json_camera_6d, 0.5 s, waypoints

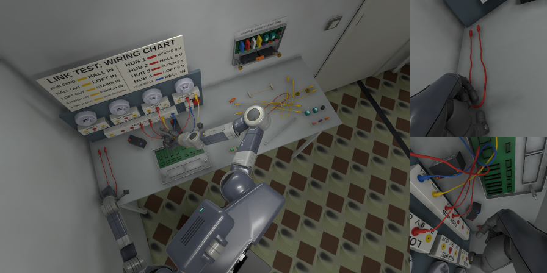R -221 -22 1335, -87 -45 20, -10 56 82, 16, tips 15 25 124, 15 69 125, 6 43 74, -10 40 66, -22 39 59. L -516 334 1472, 3 35 94, 64 71 -29, 9, tips 18 -29 106, 18 -64 107, 6 -43 74, -10 -41 66, -21 -39 60. Base. Camera 1474, -3 -36 -93
{"right": {"position": [-0.221, -0.022, 1.335], "rotation": [0.483, -0.698, 0.529, -0.097, 0.558, 0.824], "gripper": 0.016, "thumb": [0.015, 0.025, 0.124], "index": [0.015, 0.069, 0.125], "middle": [0.006, 0.043, 0.074], "ring": [-0.010, 0.040, 0.066], "little": [-0.022, 0.039, 0.059]}, "left": {"position": [-0.516, 0.334, 1.472], "rotation": [0.765, -0.610, 0.208, 0.644, 0.710, -0.285], "gripper": 0.009, "thumb": [0.018, -0.029, 0.106], "index": [0.018, -0.064, 0.107], "middle": [0.006, -0.043, 0.074], "ring": [-0.010, -0.041, 0.066], "little": [-0.021, -0.039, 0.060]}, "base": [0.000, 0.000, 0.000]}

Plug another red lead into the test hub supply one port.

{"right": {"position": [-0.222, -0.022, 1.335], "rotation": [0.482, -0.694, 0.535, -0.102, 0.562, 0.821], "gripper": 0.016, "thumb": [0.015, 0.024, 0.124], "index": [0.015, 0.068, 0.125], "middle": [0.006, 0.044, 0.074], "ring": [-0.010, 0.040, 0.066], "little": [-0.021, 0.039, 0.059]}, "left": {"position": [-0.516, 0.335, 1.473], "rotation": [0.774, -0.599, 0.205, 0.633, 0.716, -0.296], "gripper": 0.001, "thumb": [0.018, -0.034, 0.107], "index": [0.019, -0.057, 0.108], "middle": [0.006, -0.043, 0.073], "ring": [-0.010, -0.040, 0.066], "little": [-0.021, -0.039, 0.060]}, "base": [0.000, 0.000, 0.001]}
